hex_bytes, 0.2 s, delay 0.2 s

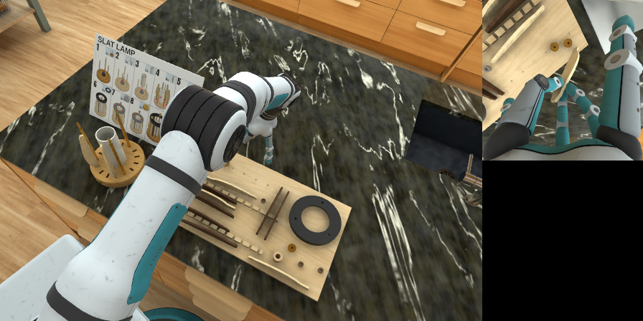R 75 805 627, -28 95 15, 46 0 89, 5, tips 0 -10 146, 102 -33 139, 7 8 146, -7 8 146, -99 -32 140. Base. Camera 954, 6 83 55, 100 -7 0

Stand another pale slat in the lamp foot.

8317A46D17FC6237FFFFF800800800800800800800800800800800800812805809800800800
